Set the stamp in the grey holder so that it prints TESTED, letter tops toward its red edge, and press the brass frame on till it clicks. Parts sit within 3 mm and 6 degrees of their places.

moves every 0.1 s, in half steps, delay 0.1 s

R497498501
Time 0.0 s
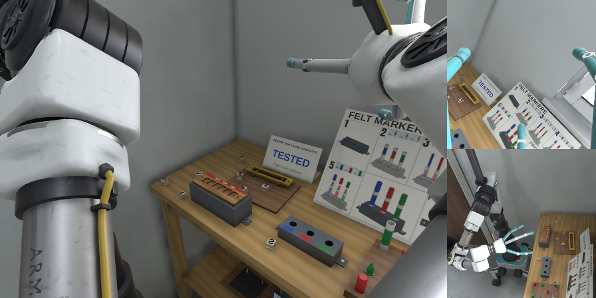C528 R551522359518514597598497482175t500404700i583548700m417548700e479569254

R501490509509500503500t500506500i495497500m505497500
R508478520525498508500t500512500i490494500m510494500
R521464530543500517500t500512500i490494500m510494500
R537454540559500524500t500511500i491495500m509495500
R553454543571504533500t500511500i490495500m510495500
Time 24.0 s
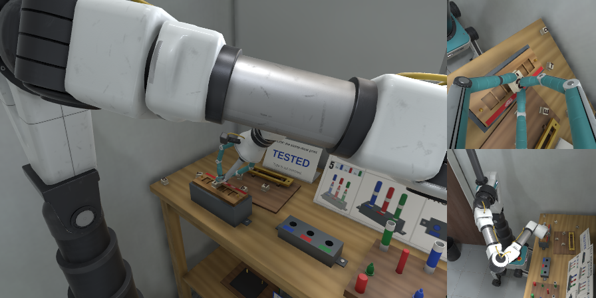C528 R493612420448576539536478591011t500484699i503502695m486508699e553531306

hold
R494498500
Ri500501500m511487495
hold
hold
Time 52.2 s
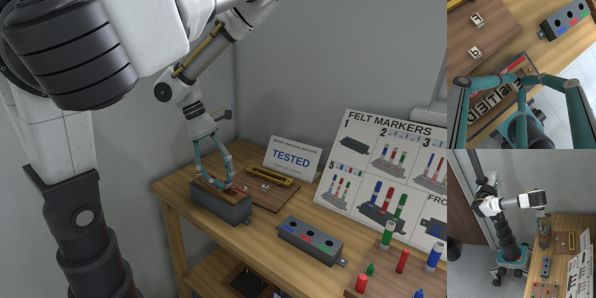C528 R499614414538589475468487406012t500484699i505502696m487508700e526487396

R498516499501500498500
R496510499
R496506499
R497504497
R497504495
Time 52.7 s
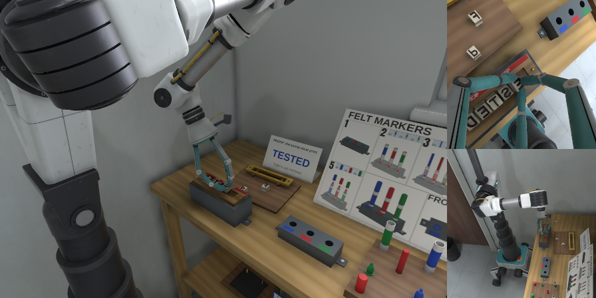C528 R499617414539588474467487406012t500484699i505502696m487508700e526489397

R497504495498500499500
R496506501492500497500
R496506505484498497500
R496508511473498493500
R495508515467498491500
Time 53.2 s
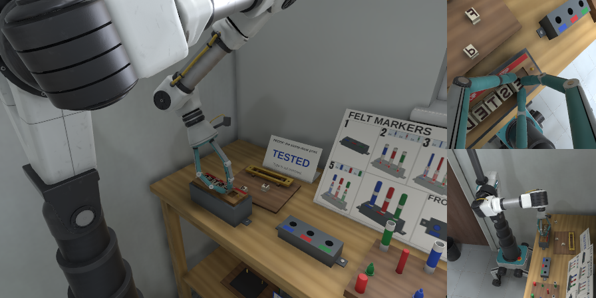C528 R499618414540586469468482407012t500484699i505502696m487508700e523492401

R492504512473500493500
R494498506t499508498i499500500m508490496
R498494499t500503499m503497499
Rt500499500i501500500m499500500
R498494499t500499500i502501500m499500500
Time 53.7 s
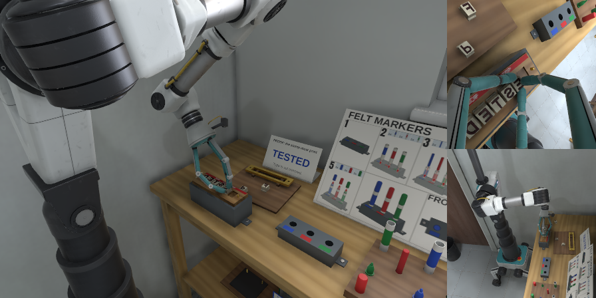C528 R498619415543579457467470411013t500483699i505503696m486509700e518496405

Rt500498500m498500500
R497494501t500498500i503502500m498501500
Rt500494500i507504501m495503500
R498496499i510506502
Rt500498500i510506503
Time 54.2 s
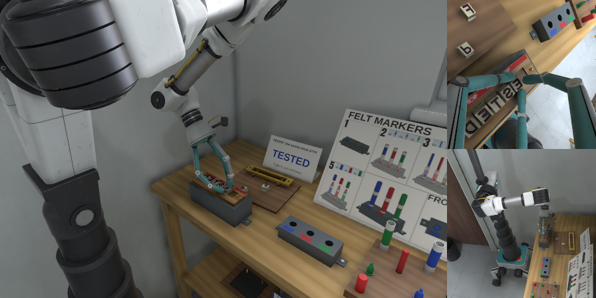C528 R498618415543579457467470411025t500478699i511506697m482511700e518495405

Rm499500499
Ri504502501
hold
Ri501501500
R495490503
R492478504
